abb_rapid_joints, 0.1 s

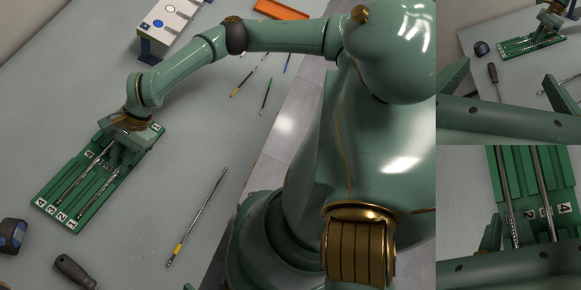R joints 80 9 -74 79 90 -74 -167, 572 99 46, 17 53 -83, 95 -31 0, 21. L joints -18 41 66 134 -98 87 -74, 375 393 225, 76 -54 -36, -65 -69 -32, 110. Torso joints 232. Camera 361 437 856, -1 -50 -87, -96 -23 14
T_ROB_R: MoveAbsJ [80.1,8.7,-74.0,78.5,90.4,-74.3,-167.1], vmax, fine, tool0;
T_ROB_R: g_MoveTo 20.9;
T_ROB_L: MoveAbsJ [-17.6,40.6,65.6,134.1,-98.0,86.5,-74.5], vmax, fine, tool0;
T_ROB_L: g_MoveTo 110.0;
Set_torso [231.9];

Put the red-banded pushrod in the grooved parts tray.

T_ROB_R: MoveAbsJ [82.7,12.9,-73.3,86.4,93.6,-78.1,-161.6], vmax, fine, tool0;
T_ROB_R: g_MoveTo 40.8;
T_ROB_L: MoveAbsJ [-17.6,40.5,65.6,134.2,-98.1,86.5,-74.4], vmax, fine, tool0;
